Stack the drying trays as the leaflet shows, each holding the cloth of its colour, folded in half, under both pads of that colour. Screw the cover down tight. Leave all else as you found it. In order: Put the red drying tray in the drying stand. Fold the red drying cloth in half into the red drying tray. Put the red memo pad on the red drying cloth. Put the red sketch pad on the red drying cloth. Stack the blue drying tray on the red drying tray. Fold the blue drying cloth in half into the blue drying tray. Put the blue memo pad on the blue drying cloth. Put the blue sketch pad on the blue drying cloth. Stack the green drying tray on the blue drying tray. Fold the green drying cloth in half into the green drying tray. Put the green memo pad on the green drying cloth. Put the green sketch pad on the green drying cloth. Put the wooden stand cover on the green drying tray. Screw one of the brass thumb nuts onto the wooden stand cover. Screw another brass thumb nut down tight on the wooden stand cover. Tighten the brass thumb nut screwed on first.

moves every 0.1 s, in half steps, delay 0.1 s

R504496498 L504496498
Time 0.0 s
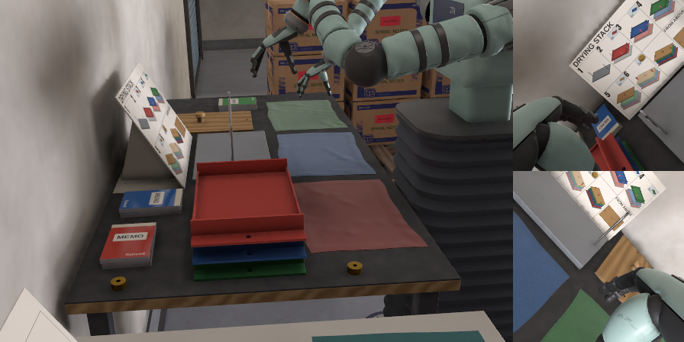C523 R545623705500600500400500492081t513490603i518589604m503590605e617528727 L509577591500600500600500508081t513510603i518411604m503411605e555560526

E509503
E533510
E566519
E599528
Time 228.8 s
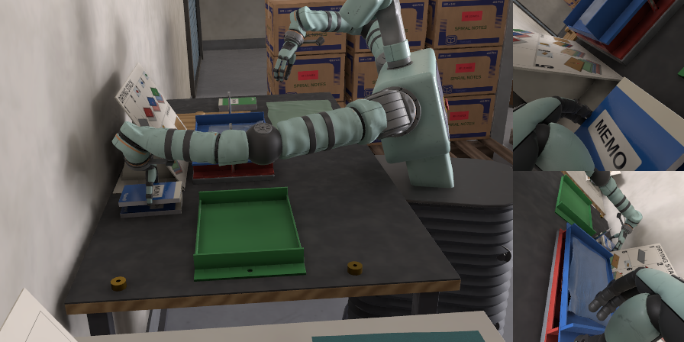C523 R518605692483599499450490414027t512520604i518559605m504560605e599576746 L430644562500600500508500400081t513513602i518405600m504405601e502603535

L504490500
hold
Li499516505m500507501
hold
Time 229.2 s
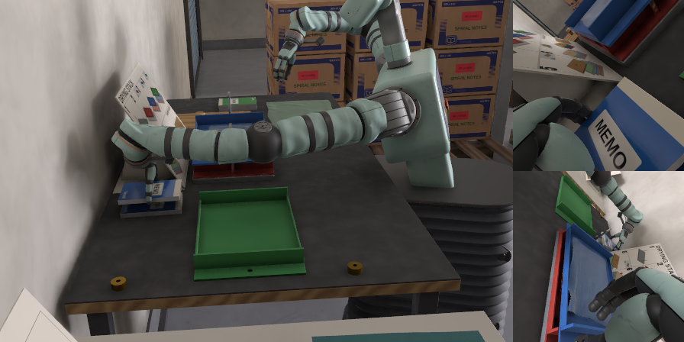C523 R518605692483599499450490414027t512520604i518559605m504560605e599576746 L430644562500600500508500400081t513513602i518405600m504405601e502603535

hold
L507492500
L508486502
L510478501
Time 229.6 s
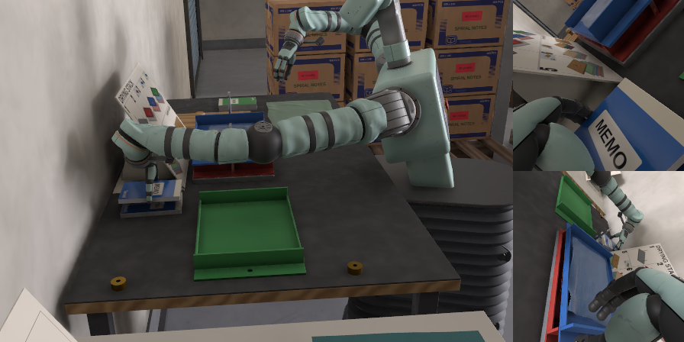C523 R518605692483599499450490414027t512520604i518559605m504560605e599576746 L431643562500600500508500400081t513512602i518405600m504405601e502603534

L514470500
L517462501
L519456500
L522452500
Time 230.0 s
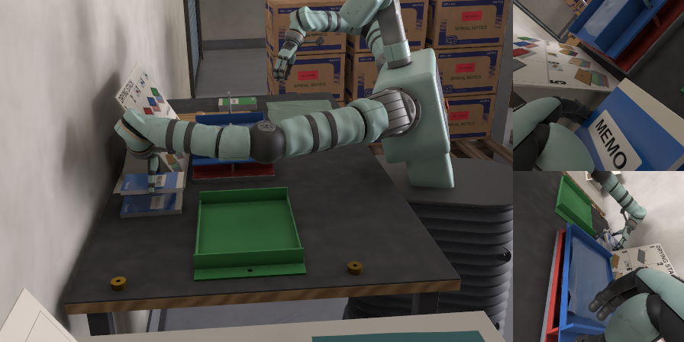C523 R518605692483599499450490414027t512520604i518559605m504560605e599576746 L433636562500600500508500400081t513512602i518405600m504405601e504600529

L524450501t499484503i499518505
L528450503
L532450506
L539448509
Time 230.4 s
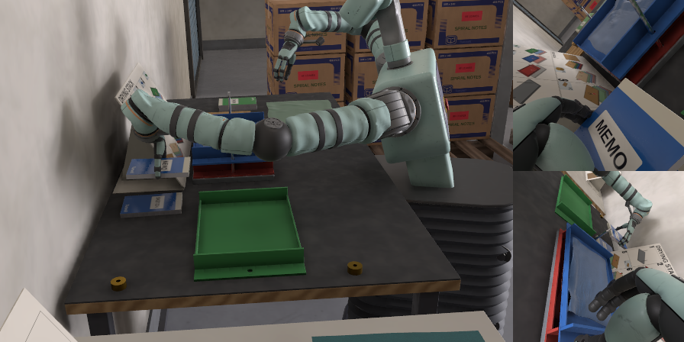C523 R518605692483599499450490414027t512520604i518559605m504560605e599576746 L439625563499600500508500400081t513513602i518405600m504405601e507597523

L544448510
L550448511e519474471
L551448513
L552446514
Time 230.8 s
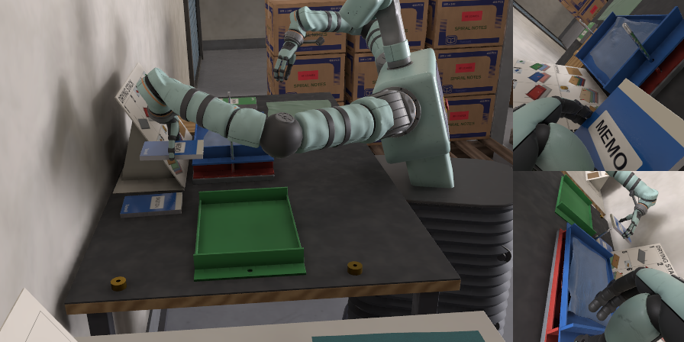C523 R518605692483599499450490414027t512520604i518559605m504560605e599576746 L449614565499600500508500400081t512513601i518405601m504405601e513591515

L550448515
L549454521
L548458526
L545466538
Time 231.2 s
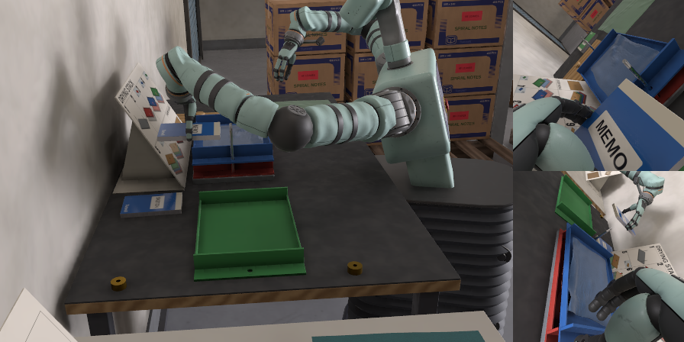C523 R518605692483599499450490414027t512520604i518559605m504560605e599576746 L459605570499600500508500400081t512513601i518405601m504405601e517587511

L543472549
L538482559
L536488567t500485503
L535490570
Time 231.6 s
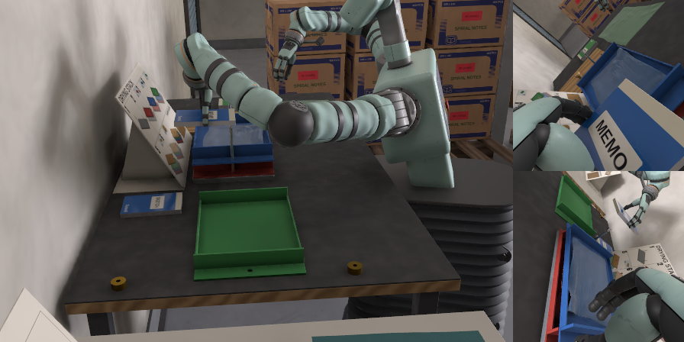C523 R518605692483599499450490414027t512520604i518559605m504560605e599576746 L467601583499600500508500400081t512513601i518405601m504405601e516585513

L535492570
L532494572
L527494573
L521496574
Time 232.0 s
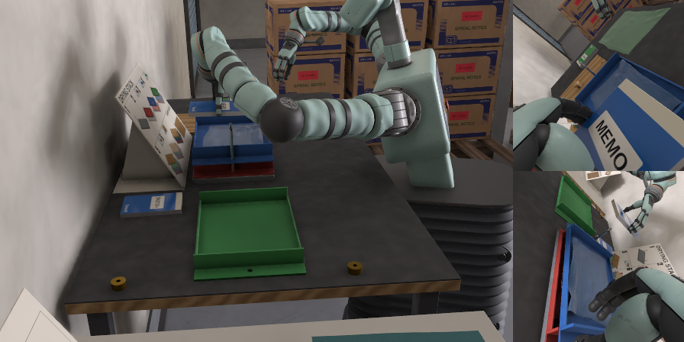C523 R518605692483599499450490414027t512520604i518559605m504560605e599576746 L474600599500600500508500400081t512513601i518406601m504405601e510585520

L517500575
L513502577
L509502577
L506502577
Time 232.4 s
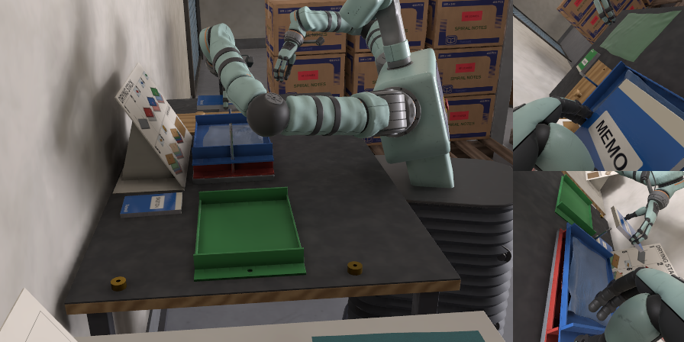C523 R518605692483599499450490414027t512520604i518559605m504560605e599576746 L476601616500600500508500400081t512514601i518406601m504406601e504585532

L506502577
L507506574
L505510571
L503516564
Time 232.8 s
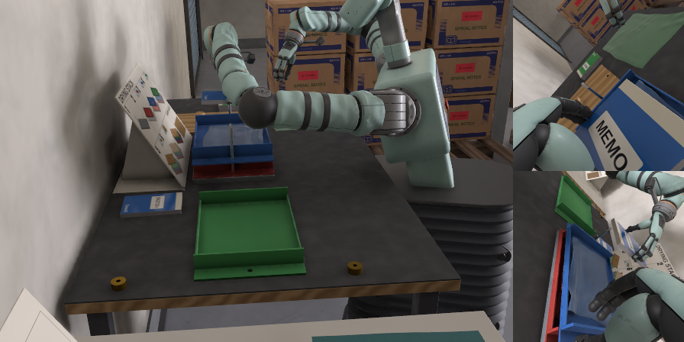C523 R518606692483599499450490414027t512520604i518559605m504560605e599576746 L477604633500600500508500400081t512514601i518406601m504406601e499586546

L503520560
L501526554
L499530550
L499532546
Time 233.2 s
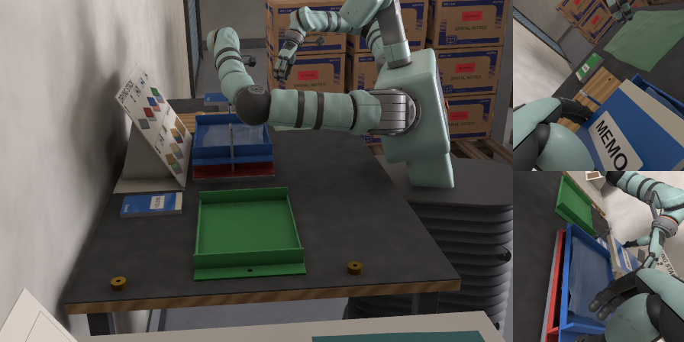C523 R518606692483599499450490414027t512520604i518559605m504560605e599576746 L477610646500600500508500400081t512514601i518406601m504406601e497589557

L501534542
L499534536
L499534529
L501534521e500516522
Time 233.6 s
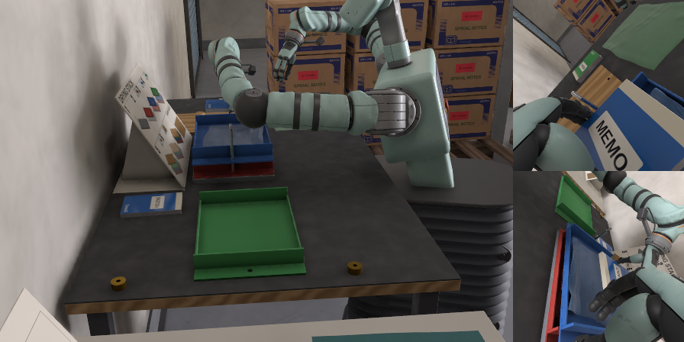C523 R518606692483599499450490414027t512520604i518559605m504560605e599576746 L476618655500600500508500400081t512514601i518406601m504406601e497593564

L501532513
L503528508
L501528502
L502524499
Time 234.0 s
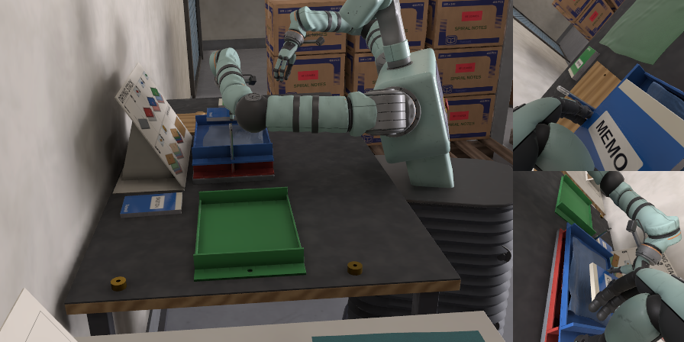C523 R518606692483599499450490414027t512520604i518559605m504560605e599576746 L476626658500600500508500400081t512514601i518406601m504406601e497597566

L502518499
L502512499
L502504499
L502500499
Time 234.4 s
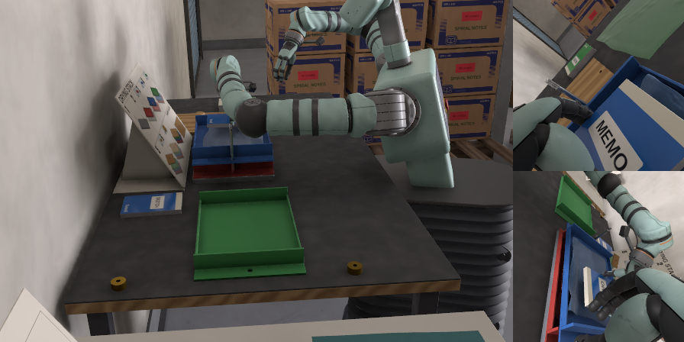C523 R518606692483599499450490414027t512520604i518559605m504560605e599576746 L476629658500600500508500400081t513514601i518406601m504406601e497599566

hold
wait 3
L502494496
L501494494
hold
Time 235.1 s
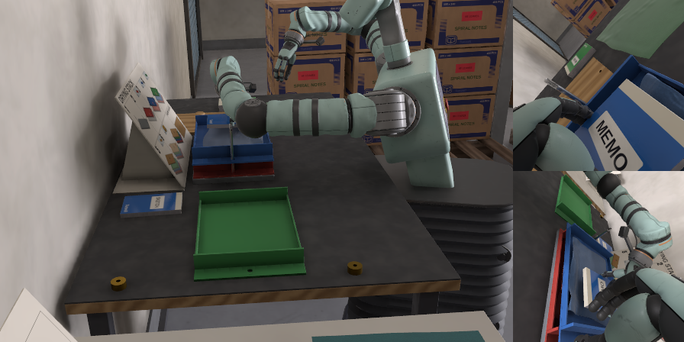C523 R518606692483599499450490414027t512520604i518559605m504560605e599576746 L476630658500600500508500400081t513514601i518406601m504406601e497599566

L500496496
hold
hold
hold
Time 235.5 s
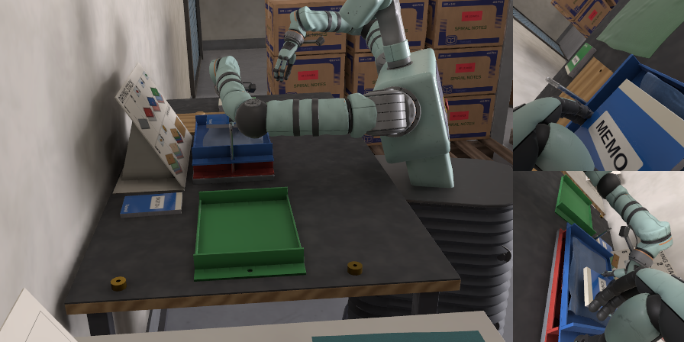C523 R518606692483599499450490414027t512520604i518559605m504560605e599576746 L476630658500600500508500400081t513514601i518406601m504406601e497599566

L503498498
L503500498t500486503i499517504m500507502
L502502496
L502504496
L502504499
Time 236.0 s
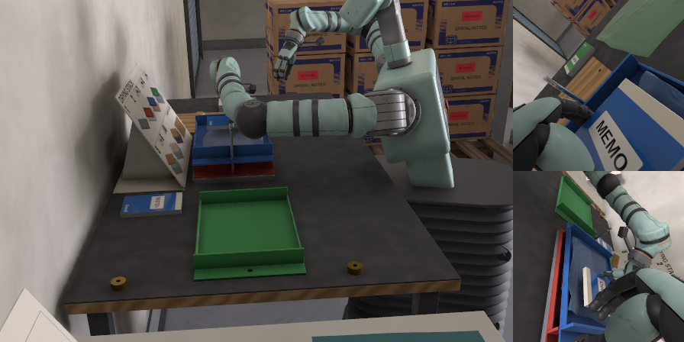C523 R518606692483599499450490414027t512520604i518559605m504560605e599576746 L476631658500600500508500400081t513514601i518407601m503406602e497600565

L502504499
L502504496
L502504496
L503504498
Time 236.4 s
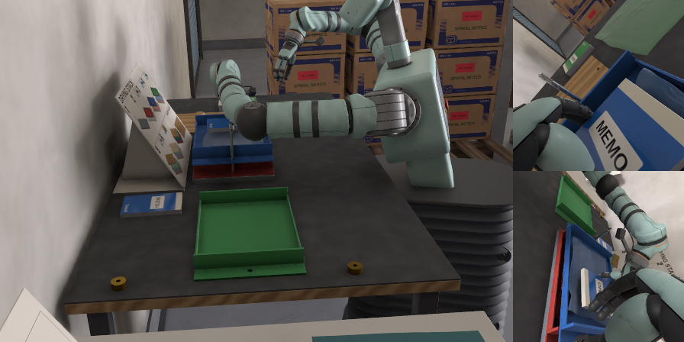C523 R518606692483599499450490414027t512520604i518559605m504560605e599576746 L476633658500600500508500400081t513514601i517407601m503406602e497601565

L502504499
L501504497
L502504496
L502504496
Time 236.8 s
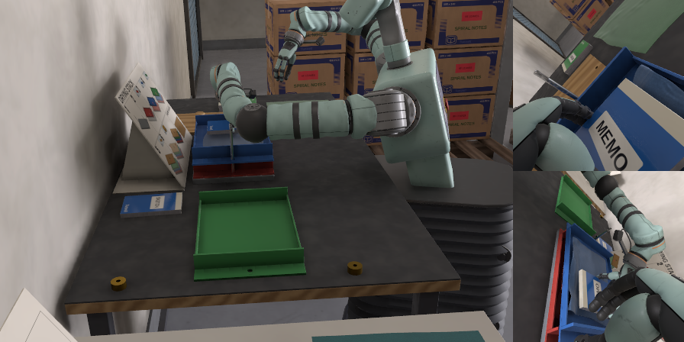C523 R518606692483599499450490414027t512520604i518559605m504560605e599576746 L476634658500600500508500400081t513514601i517407601m503406602e497602565

L501504497
L502504499
L503504498
L502504496
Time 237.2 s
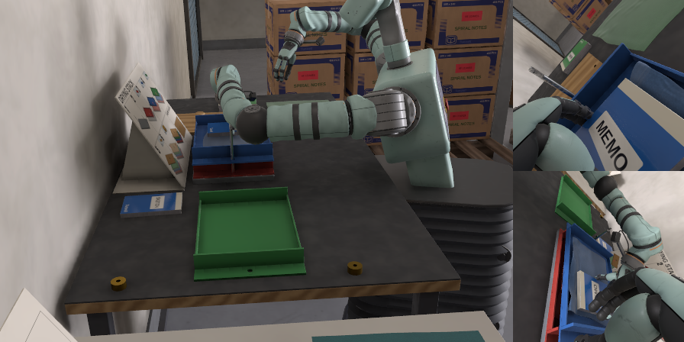C523 R518606692483599499450490414027t512520604i518559605m504560605e599576746 L476636658500600500508500400081t513514601i517407601m503406602e497603565

L502504496
L502502499t500478504i500515504m500508502
L501502497t500476504
hold
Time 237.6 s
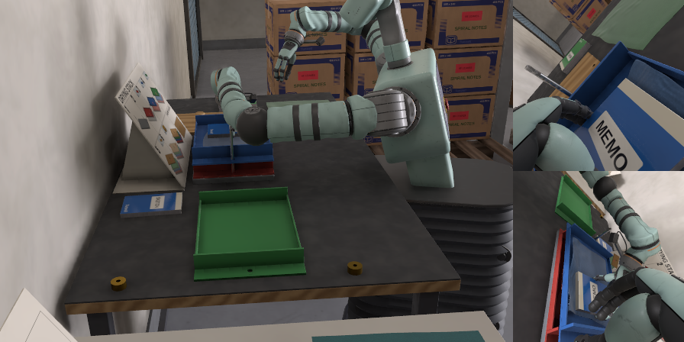C523 R518605692483599499450490414027t512520604i518559605m504560605e599576746 L476637658500600501508501400081t513514601i518406601m503406602e497604565

L502496499500500500500
L502496499
hold
hold
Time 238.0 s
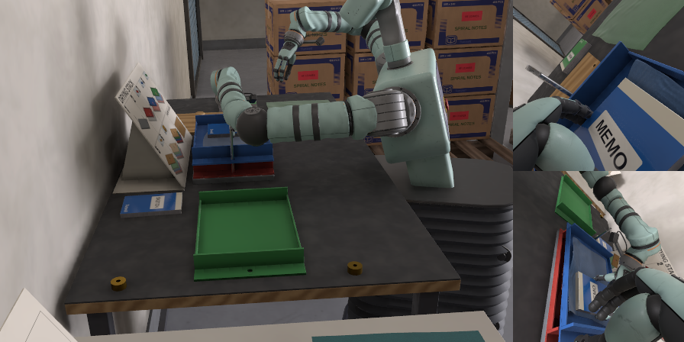C523 R518606692483599499450490414027t512520604i518559605m504560605e599576746 L476637658500600501508501400081t513513602i518405600m503405602e497604565

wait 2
Lt500477503i499518505m500510502
Lt500481503i499515505m500509502
Lt500493502i500508503m500504501
Lt500503499i500501501m500500499
L501500497t499505497i501500500m500499499
Lt499504497i500501500
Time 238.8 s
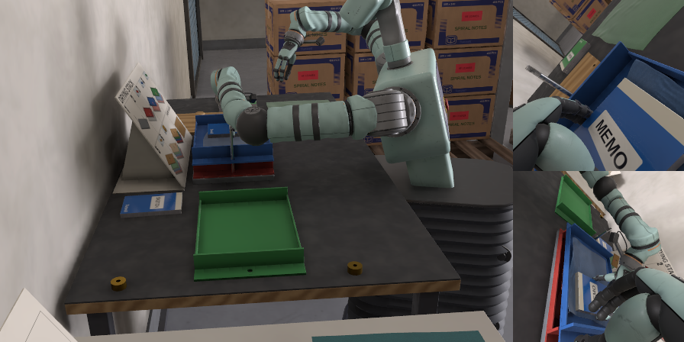C523 R518606692483599499450490414027t512520604i518559605m504560605e599576746 L476637658500600500508500400081t513516601i518403600m503404601e497604565

hold
Lt499505497i500497498m500495497
Lt500504499
Li500497498
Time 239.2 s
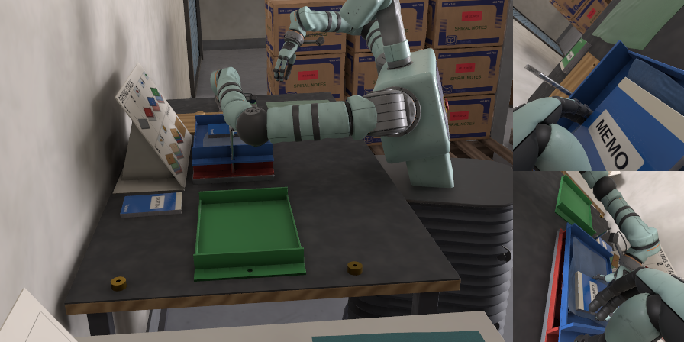C523 R518606692483599499450490414027t512520604i518559605m504560605e599576746 L476637658500600500508500400081t512521598i518401598m503400599e497604565

Lt501500500m500499500
hold
Lm500501500
Lm500501500
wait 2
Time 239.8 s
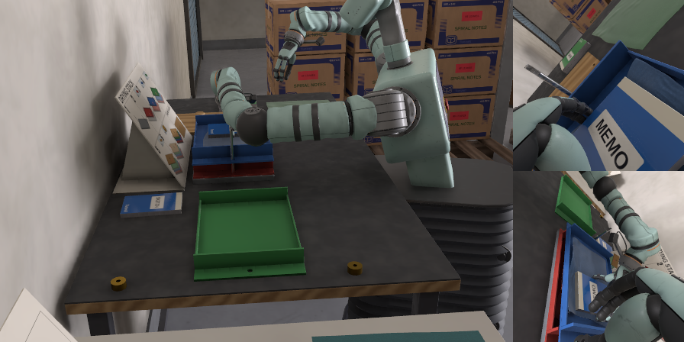C523 R518606692483599499450490414027t512520604i518559605m504560605e599576746 L476637658500600500508500400081t513521597i518400597m503400599e497604565

L503492498
L503488498
L501482497
L501476497
L502470496
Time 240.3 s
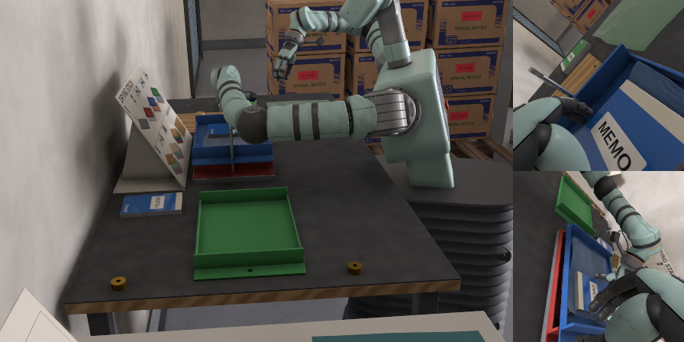C523 R518606692483599499450490414027t512520604i518559605m504560605e599576746 L476635658500600500508500400081t513521597i518400597m503400599e497602565

L502464492
L502454485
L502448477
L501444468
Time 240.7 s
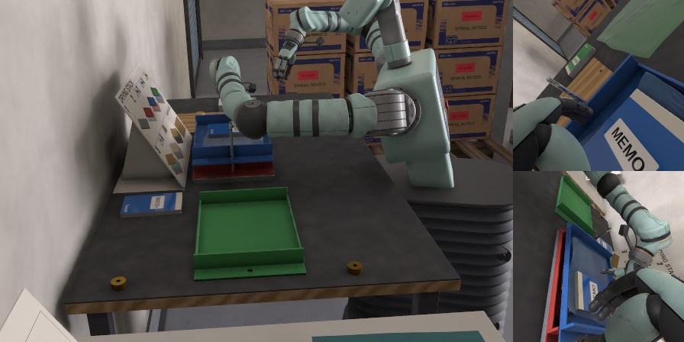C523 R518606692483599499450490414027t512520604i518559605m504560605e599576746 L476627656499600500508500400081t513521597i518400597m503400599e497597563

L501438461497502499500t500501500m500499500
L501440454
L500444448t500501499i500499500
L499450435
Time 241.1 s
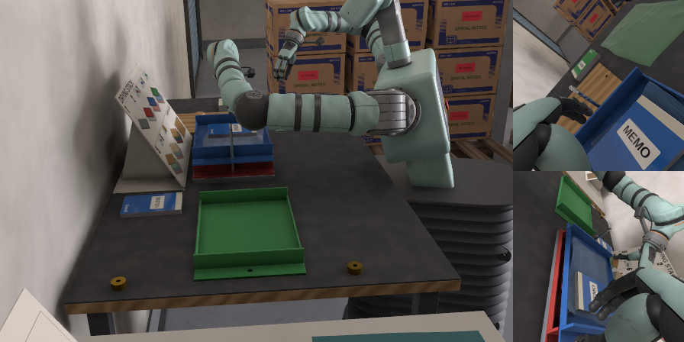C523 R518606692483599499450490414027t512520604i518559605m504560605e599576746 L476614647500600499507500400081t513522598i518400597m503399599e497590556

L498458423
L497466414
L498470408i500500499m500499499
L497472407
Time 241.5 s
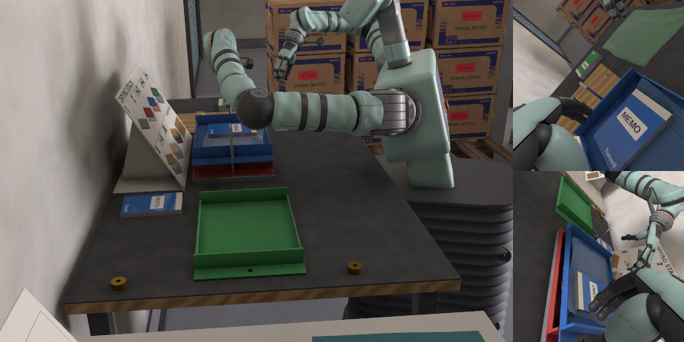C523 R518606692483599499450490414027t512520604i518559605m504560605e599576746 L475606630499600500507500400081t513522597i518399597m503399599e500587541

L496474405
L492480406
L487486406t500501499i500499500
L483492406
